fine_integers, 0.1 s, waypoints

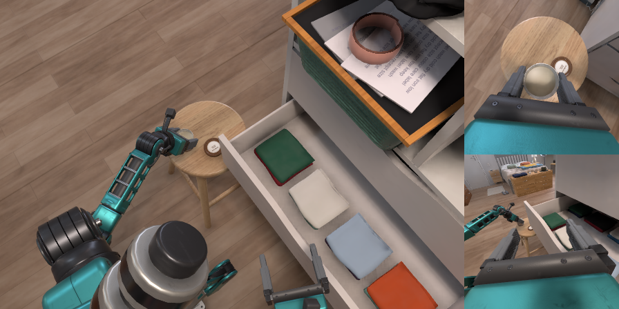R 369 -17 867, 42 87 -25, 91 -41 8, 94. L 379 499 550, 53 22 -82, 38 -93 -1, 63. Camera 245 -85 1721, 17 35 -92, 82 -57 -6
36947,-1674,86685,-17290,-11921,-14056,9400,37855,49884,55001,-28328,-5512,-8892,6257

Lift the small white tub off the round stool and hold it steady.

34421,927,80326,-17269,-12045,-13940,9400,35257,43056,56291,-29026,-3676,-9086,5279
